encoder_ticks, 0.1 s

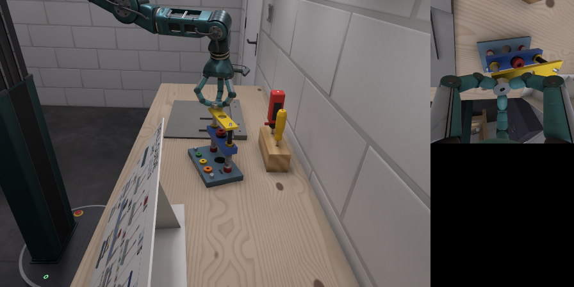R joints 16 60 30 23 -90 90, 629 -161 185, -9 -28 -95, -26 -92 30, 27, tips 0 -22 135, 19 11 135, -19 11 136. Torso joints 831. Base. Camera 580 -1008 547, 6 86 -51, 100 -4 4
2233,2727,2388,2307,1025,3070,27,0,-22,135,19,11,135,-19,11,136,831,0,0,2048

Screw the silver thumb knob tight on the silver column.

2233,2719,2404,2276,1144,3385,11,0,-17,132,13,7,132,-11,7,131,831,0,0,2048
